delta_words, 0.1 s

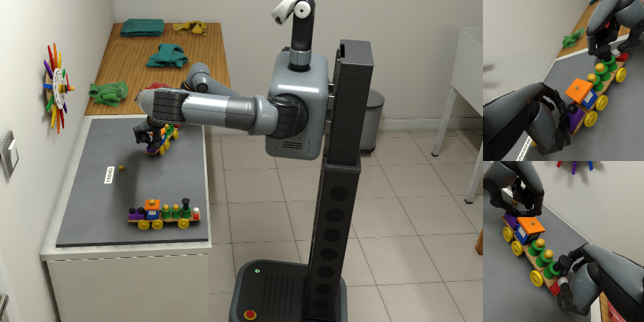R -236 1011 1775, -1 100 1, -100 -1 -4, 3, tips 14 32 108, 25 58 110, 6 45 64, -14 43 57. L -298 1011 1594, 0 100 0, 79 0 -62, 4, tips 16 -31 107, 25 -58 110, 6 -45 64, -14 -43 57. Base. Camera 1073, 1 55 83, 100 -3 0

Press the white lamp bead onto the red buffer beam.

R right 0 tipaway 0 open 3t500499500i500502500m500500500r500500500 L down 1 tipaway 0 open 1t500502500i500499500m500500501r500500500
